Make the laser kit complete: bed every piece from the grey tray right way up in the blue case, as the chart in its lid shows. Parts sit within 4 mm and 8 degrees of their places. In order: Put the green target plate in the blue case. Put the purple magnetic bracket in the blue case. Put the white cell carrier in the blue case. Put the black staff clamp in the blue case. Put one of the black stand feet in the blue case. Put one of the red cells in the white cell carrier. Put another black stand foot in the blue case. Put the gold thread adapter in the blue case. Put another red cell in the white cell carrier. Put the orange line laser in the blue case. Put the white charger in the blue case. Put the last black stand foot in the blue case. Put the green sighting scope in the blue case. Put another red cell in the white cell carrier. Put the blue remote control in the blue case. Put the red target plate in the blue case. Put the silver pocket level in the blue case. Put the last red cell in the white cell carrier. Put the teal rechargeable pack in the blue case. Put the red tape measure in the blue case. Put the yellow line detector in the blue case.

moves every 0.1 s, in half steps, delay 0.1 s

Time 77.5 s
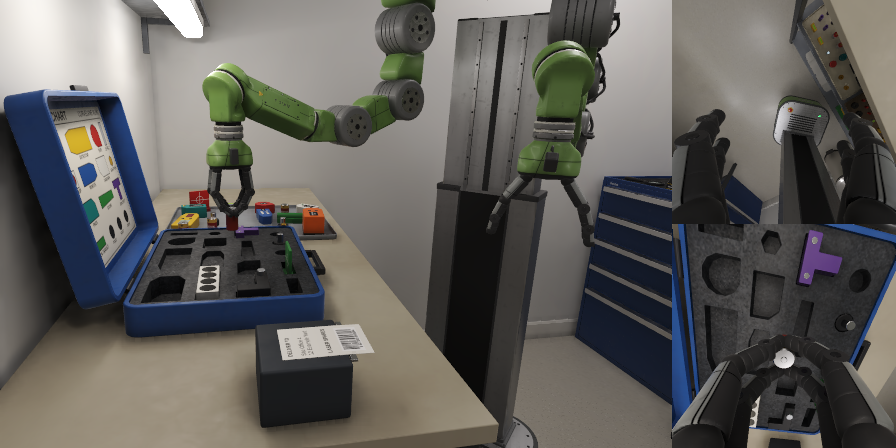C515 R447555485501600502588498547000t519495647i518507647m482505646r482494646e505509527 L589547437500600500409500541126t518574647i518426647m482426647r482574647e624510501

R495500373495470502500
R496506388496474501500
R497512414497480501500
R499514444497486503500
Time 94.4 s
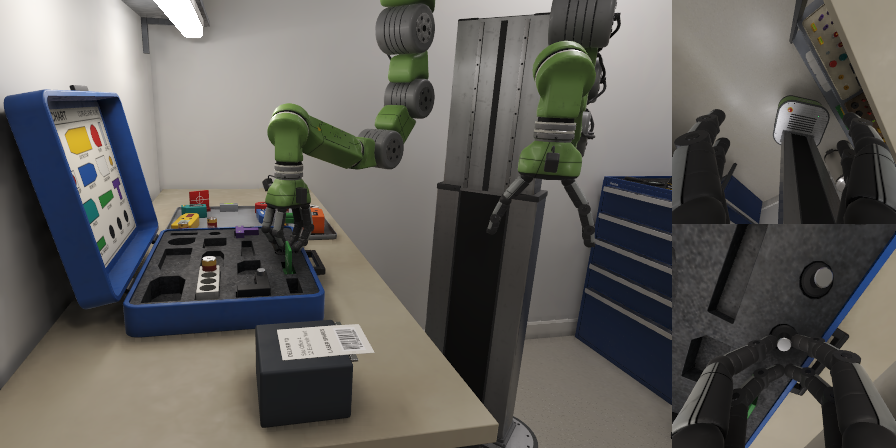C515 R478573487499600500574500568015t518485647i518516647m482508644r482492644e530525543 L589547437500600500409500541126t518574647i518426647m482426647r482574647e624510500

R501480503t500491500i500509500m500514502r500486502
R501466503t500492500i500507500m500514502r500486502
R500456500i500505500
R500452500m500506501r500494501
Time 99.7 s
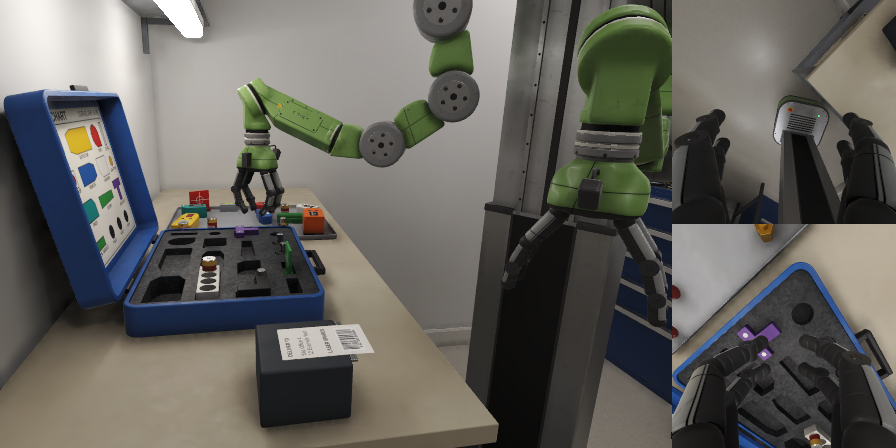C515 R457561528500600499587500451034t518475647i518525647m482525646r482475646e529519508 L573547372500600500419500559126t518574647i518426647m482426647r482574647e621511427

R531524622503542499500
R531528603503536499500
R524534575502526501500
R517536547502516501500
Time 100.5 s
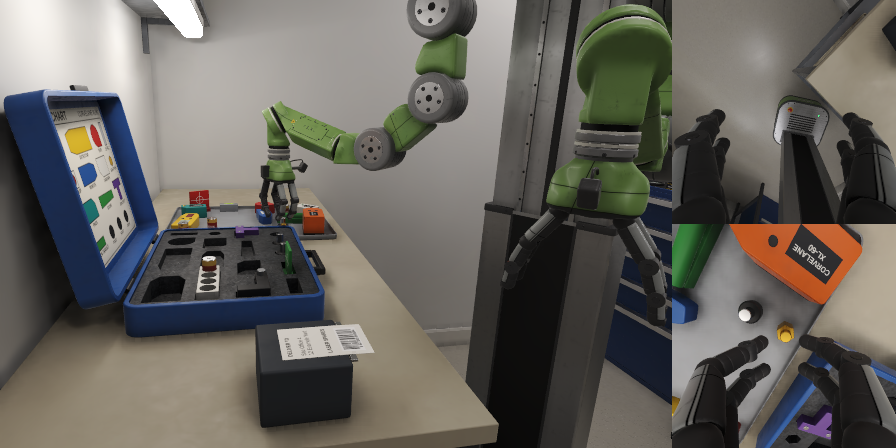C515 R465574558500600499565500424034t518475647i518525647m482525646r482475646e529523516 L573547372500600500419500559126t518574647i518426647m482426647r482574647e621511427

hold
hold
hold
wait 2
R501498496
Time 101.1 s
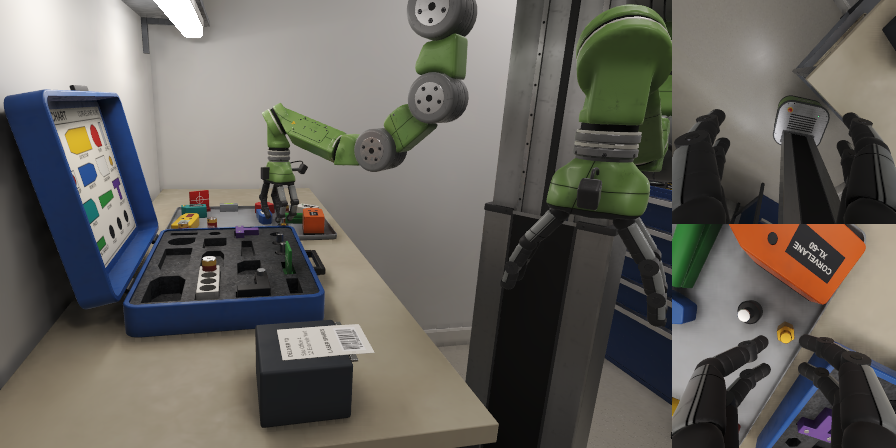C515 R465574558500600500565500424034t518475647i518525647m482525646r482475646e529523516 L573547372500600500419500559126t518574647i518426647m482426647r482574647e621511427

hold
hold
hold
R503504499500498500500
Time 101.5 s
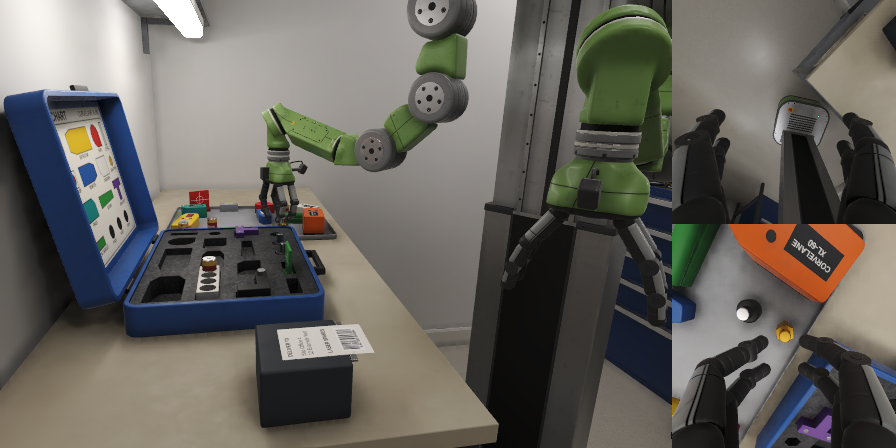C515 R464574557500600500565500424034t518475647i518525647m482525646r482475646e529523516 L573547372500600500419500559126t518574647i518426647m482426647r482574647e621511427

R501512496
R500524494500498500500
R502534494500496500500
R503532497
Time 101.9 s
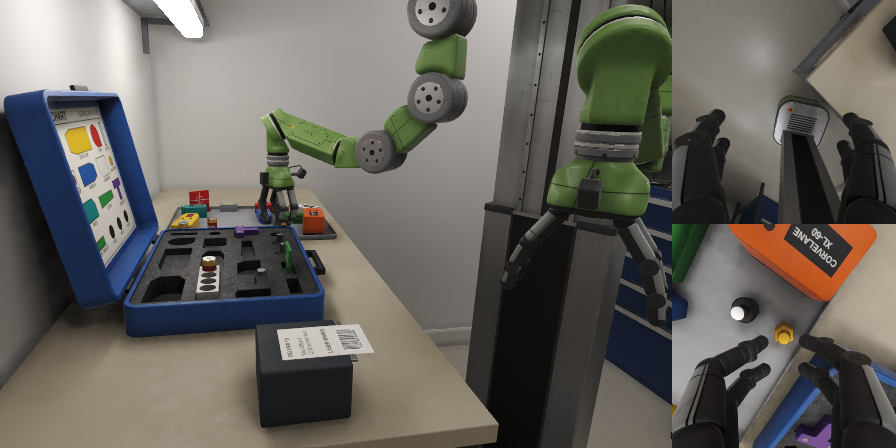C515 R464579556500600500566500425034t518475647i518525647m482525646r482475646e529524515 L573547372500600500419500559126t518574647i518426647m482426647r482574647e621511427

R503524499
R502512501
hold
hold
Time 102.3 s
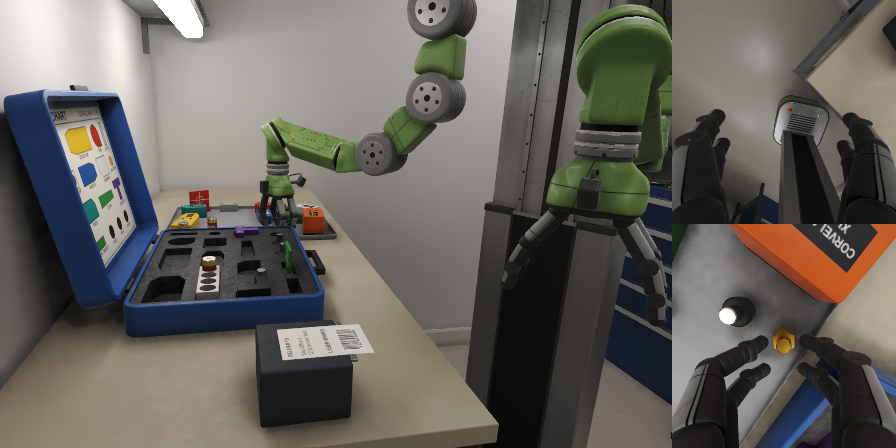C515 R464583556500600500567500425034t518475647i518525647m482524646r482475646e529525515 L573547372500600500419500559126t518574647i518426647m482426647r482574647e621511427

hold
Rt500506500i500494500m500495500r500505500
Rt500511500i500489500m500490500r500511500
Rt500503499i500495499m500496499r500505499
Rt500507498i500489497m500489497r500511497
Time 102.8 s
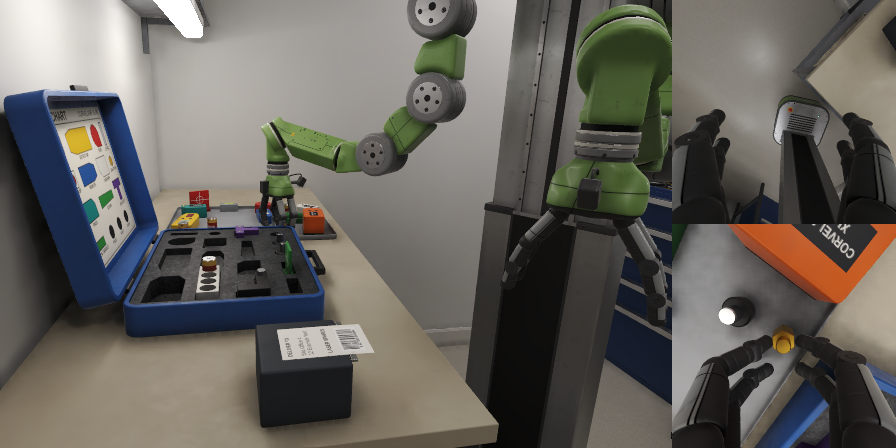C515 R464583556500600500567500425021t518482647i518519647m482518646r482483646e529525515 L573547372500600500419500559126t518574647i518426647m482426647r482574647e621511427

Rt500510495i500484493m500486494r500513494
Rr500513495
R503492499t500512496i500484494m500490496r500510496
R503480499m500495499r500505499
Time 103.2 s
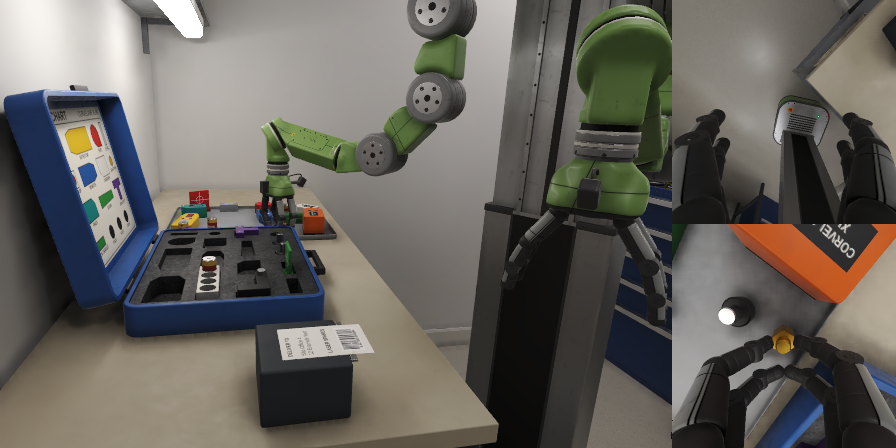C515 R464582556500600500567500425019t518482646i518517646m482507642r482494642e530525515 L573547372500600500419500559126t518574647i518426647m482426647r482574647e621511427

R502460501m500496499
R502438501
R495424490500496500500
R481420476500492500500
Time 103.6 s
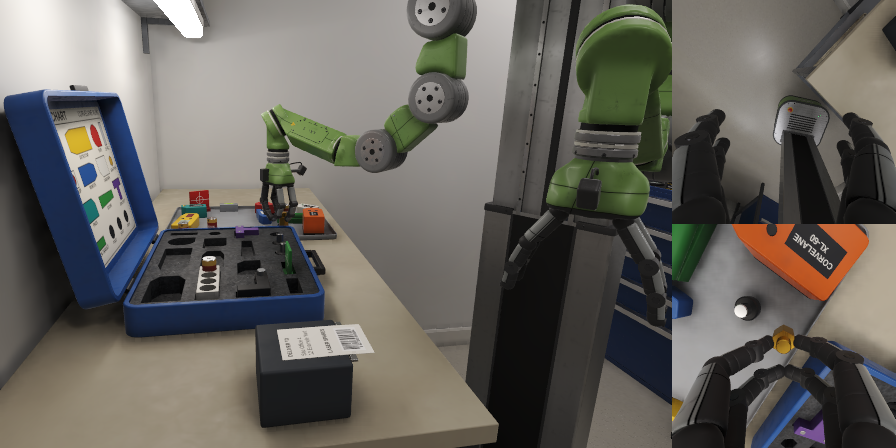C515 R464570555499600500567501426019t518483646i518518646m482506642r482494642e529522515 L573547372500600500419500559126t518574647i518426647m482426647r482574647e621511427

R459434455500482500500
R437456433498472499500
R420474414499466497500
R409486404500462500500
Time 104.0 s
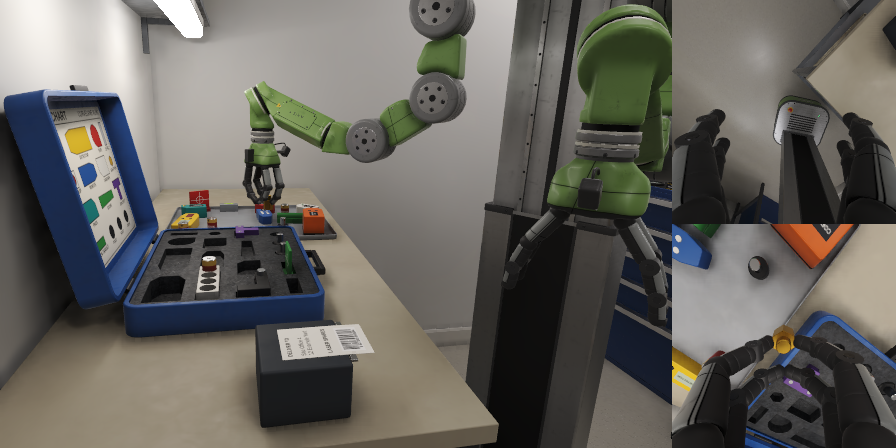C515 R451560542500600500580500440019t518483646i518518646m482506642r482494642e520516514 L573547372500600500419500559126t518574647i518426647m482426647r482574647e621511427

R409496404499460502500
R415504410499462502500
R432514424499470502500
R453524447499478502500
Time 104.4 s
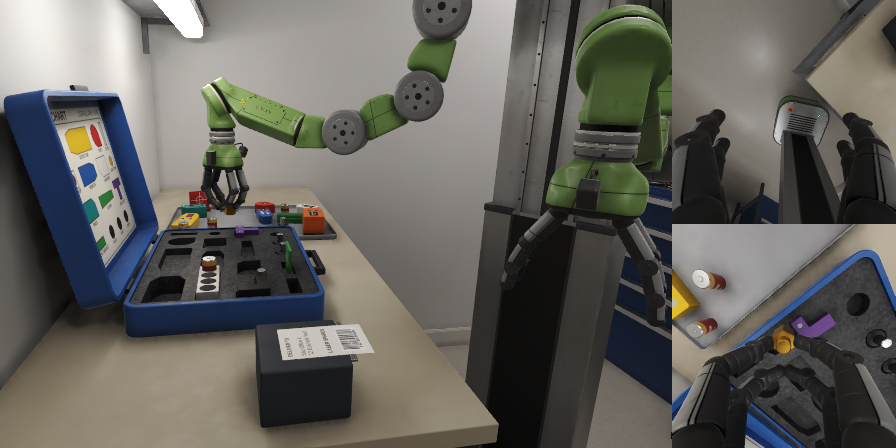C515 R432562523501600501593499464019t518483646i518518646m482506642r482494642e506512508 L573547372500600500419500559126t518574647i518426647m482426647r482574647e621511427

R475526470499488504500
R491524488499496504500
R501516498
R504506501499500502500
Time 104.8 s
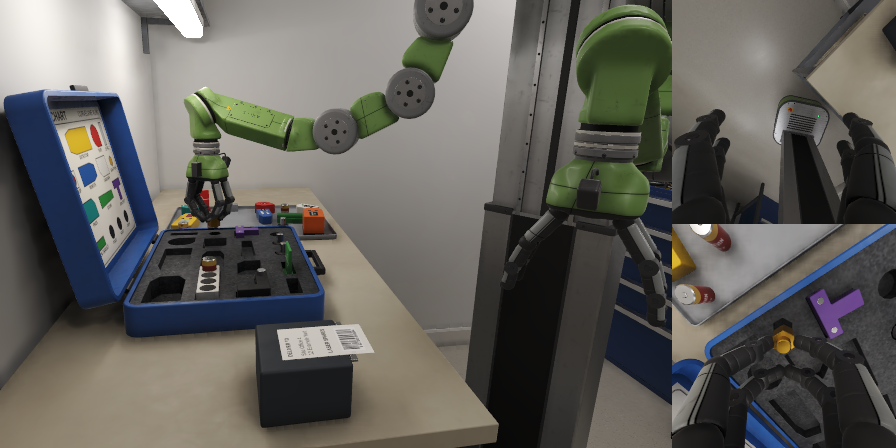C515 R428567518500600500595500469019t518483646i518518646m482506642r482494642e504513507 L573547372500600500419500559126t518574647i518426647m482426647r482574647e621511427

hold
hold
hold
R503504503500502500500
R502508507
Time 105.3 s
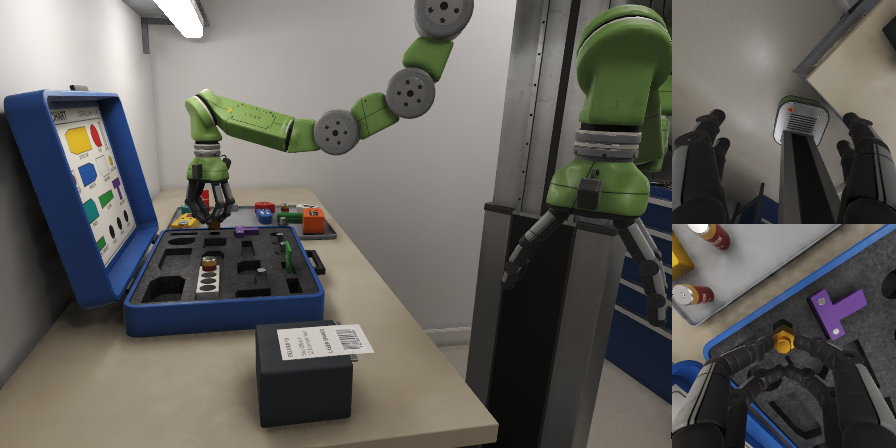C515 R428567519500600500595500470019t518483646i518518646m482506642r482494642e504513507 L573547372500600500419500559126t518574647i518426647m482426647r482574647e621511427

R500508506500502500500
R501504503
R502502501
R503502499
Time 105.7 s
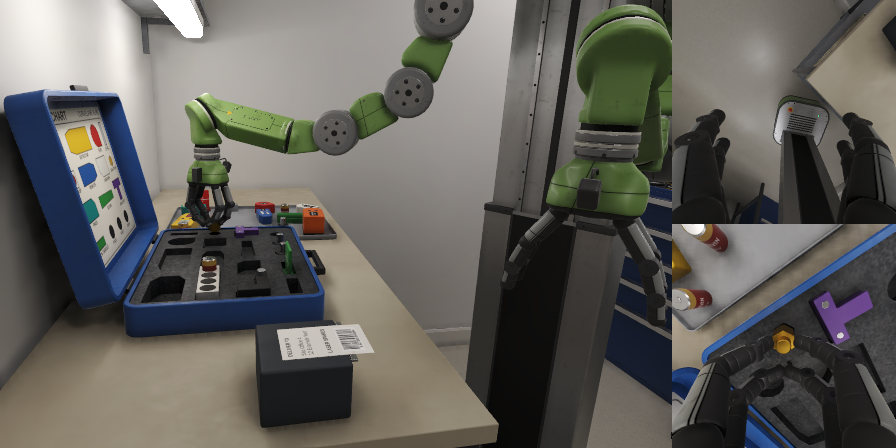C515 R428570520500600500595500468019t518483646i518518646m482506642r482494642e504513508 L573547372500600500419500559126t518574647i518426647m482426647r482574647e621511427

R503500499
hold
hold
hold
R504500499
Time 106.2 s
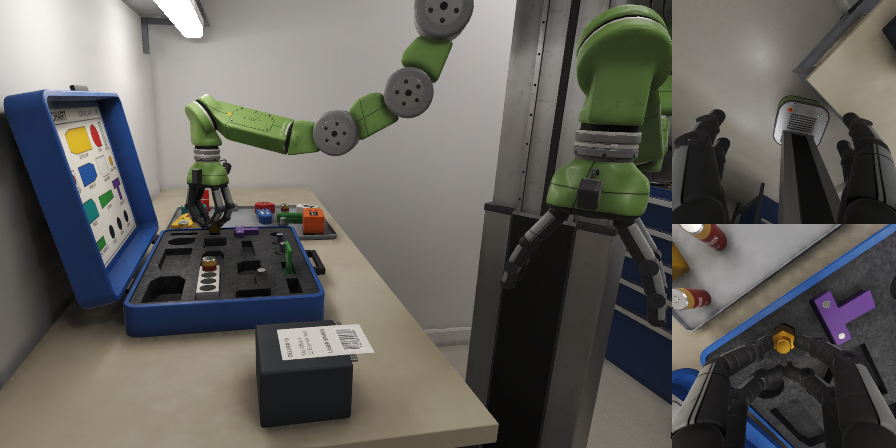C515 R428570519500600500595500468019t518483646i518518646m482506642r482494642e504514508 L573547372500600500419500559126t518574647i518426647m482426647r482574647e621511427

R503504497
R503506499
R502506501
R504508501
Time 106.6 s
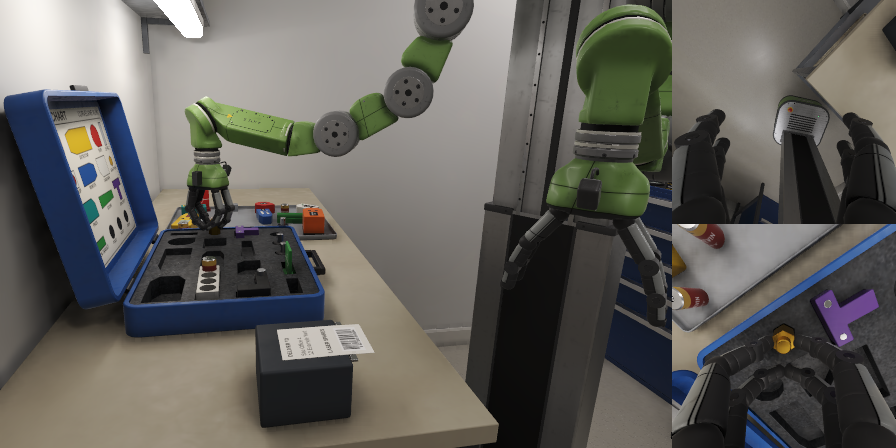C515 R428572519500600500595500468019t518483646i518518646m482506642r482494642e504514508 L573547372500600500419500559126t518574647i518426647m482426647r482574647e621511427

R504508499
R503508499
R503506499
R504506499
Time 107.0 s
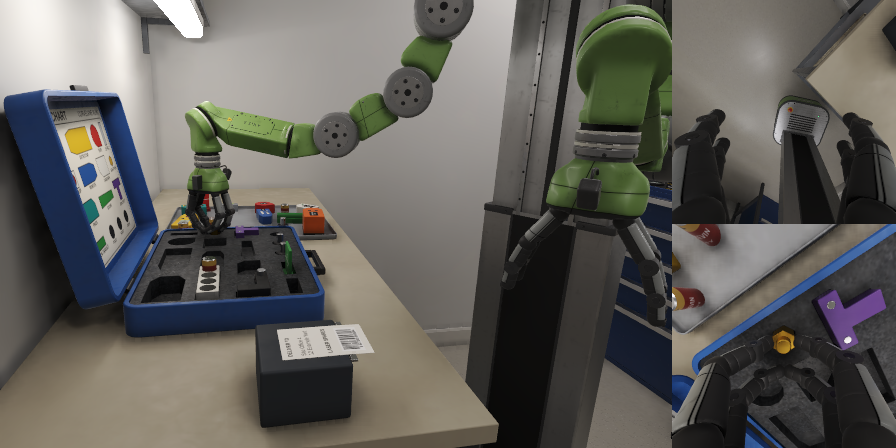C515 R428574519500600500595500468019t518483646i518518646m482506642r482494642e504515507 L573547372500600500419500559126t518574647i518426647m482426647r482574647e621511427

R504506501
hold
hold
hold
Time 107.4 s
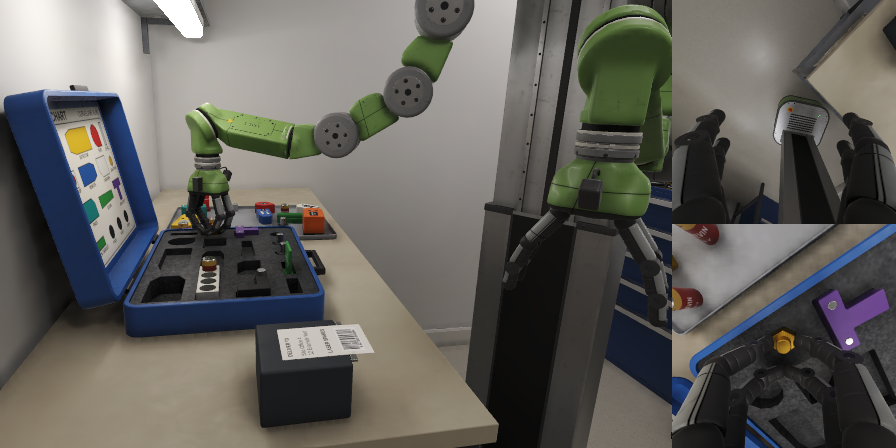C515 R428575519500600500595500468019t518483646i518518646m482506642r482494643e504515507 L573547372500600500419500559126t518574647i518426647m482426647r482574647e621511427

R502504501t500508497i500488496m500497499r500503499
R503506499t500503499i500496499m500499500r500501500
R504504499t500499500i500501500m500501500r500499500
R504502499t500498500m500501500r500499500
R502500501t500498500i500502500m500502500r500498500
R502496501t500497500i500503500m500503500r500497500
